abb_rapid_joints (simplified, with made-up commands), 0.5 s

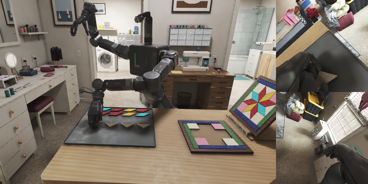R joints 133 69 -68 97 95 -115 29, 344 -395 474, 0 0 -100, 100 0 0, 96, tips 15 -12 123, 21 106 124, 4 106 125, -13 107 122, -28 104 102. L joints 77 17 -85 71 39 -88 95, 615 120 12, 0 0 -100, -78 -63 0, 21, tips 17 -21 107, 17 -70 108, 6 -43 71, -10 -40 63, -22 -39 57. Torso joints 293. Base. Camera 1059 851 514, -69 -63 -35, -67 74 1
T_ROB_R: MoveAbsJ [132.9,69.0,-67.6,96.7,94.7,-115.4,29.0], v10, fine, tool0;
T_ROB_R: g_MoveTo 96.0;
T_ROB_R: Set_thumb [14.9,-12.0,123.1];
T_ROB_R: Set_index [21.1,105.6,124.2];
T_ROB_R: Set_middle [3.9,106.3,125.3];
T_ROB_R: Set_ring [-12.5,106.7,121.6];
T_ROB_R: Set_little [-28.2,104.4,102.2];
T_ROB_L: MoveAbsJ [76.7,16.8,-85.5,70.5,38.7,-87.6,95.1], v10, fine, tool0;
T_ROB_L: g_MoveTo 20.7;
T_ROB_L: Set_thumb [16.8,-21.0,106.6];
T_ROB_L: Set_index [16.8,-70.1,107.9];
T_ROB_L: Set_middle [6.0,-43.3,70.8];
T_ROB_L: Set_ring [-10.3,-40.1,62.9];
T_ROB_L: Set_little [-21.7,-39.4,56.6];
Set_torso [293.2];
Set_base [0.0,0.0,0.0];

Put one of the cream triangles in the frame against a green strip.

T_ROB_R: MoveAbsJ [133.0,68.9,-67.6,96.7,94.7,-115.5,29.1], v10, fine, tool0;
T_ROB_L: MoveAbsJ [79.8,22.9,-84.3,79.9,42.0,-96.6,100.7], v150, fine, tool0;
T_ROB_L: g_MoveTo 19.6;
T_ROB_L: Set_thumb [16.6,-22.3,105.5];
T_ROB_L: Set_index [16.8,-68.7,106.7];
T_ROB_L: Set_middle [5.9,-43.3,70.6];
T_ROB_L: Set_ring [-10.5,-40.2,62.8];
T_ROB_L: Set_little [-21.4,-39.3,56.4];
Set_base [-0.1,0.1,0.0];
